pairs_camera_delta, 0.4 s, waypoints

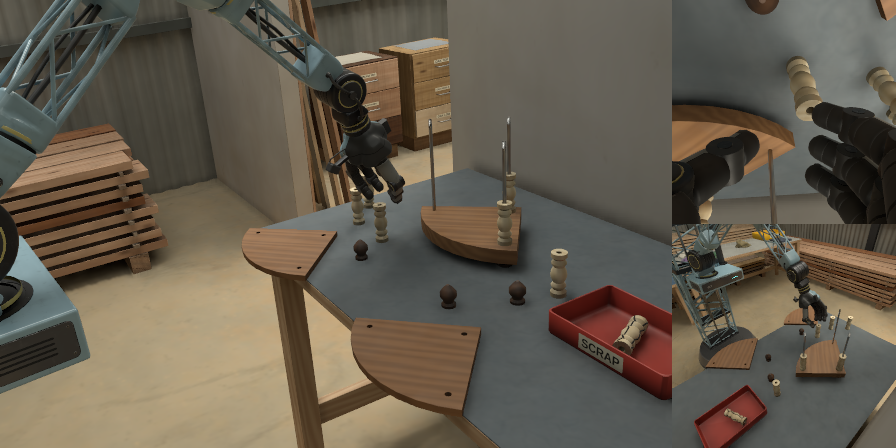R 111 -79 1550, 37 68 63, -53 -40 75, 42, tips 0 -33 176, 30 31 178, 0 32 178, -30 31 178. Base. Camera 684, -10 -91 -39

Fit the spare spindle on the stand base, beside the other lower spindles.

position x=-86 y=-42 z=+118 rotation rx=-3.3 ry=-16.1 rz=-17.0 grip=-1 thumb thumb_x=+0 thumb_y=+0 thumb_z=+0 index index_x=+0 index_y=+0 index_z=+0 middle middle_x=+0 middle_y=+0 middle_z=+0 ring ring_x=+0 ring_y=+0 ring_z=+0 | base forward=+0 left=+0 turn_left=+0.0
